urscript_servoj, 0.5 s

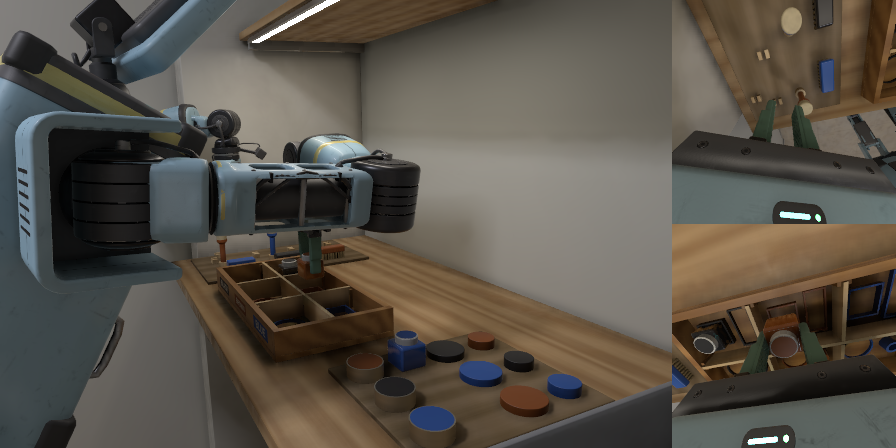R joints 116 16 -83 98 86 -96 94, 476 -17 82, 0 0 -100, -22 -97 0, 41. L joints 139 63 -99 105 -80 95 2, 491 353 154, 0 0 -100, -64 -77 0, 24. Torso joints 352. Base. Camera -85 -843 358, 59 78 -19, 79 -61 -4
servoj([2.0205, 0.2793, -1.4435, 1.7069, 1.5003, -1.6820, 1.6441]) # right
rq_move(160) # right
servoj([2.4203, 1.0992, -1.7259, 1.8347, -1.4045, 1.6564, 0.0421]) # left
rq_move(199) # left
set_torso([0.352])
set_base([0.000, 0.000, 0.0000])

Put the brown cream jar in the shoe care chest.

servoj([1.9786, 0.2829, -1.4884, 1.7053, 1.4516, -1.6307, 1.6397]) # right
rq_move(185) # right
servoj([2.4231, 1.0994, -1.7245, 1.8349, -1.4031, 1.6588, 0.0422]) # left
set_torso([0.351])
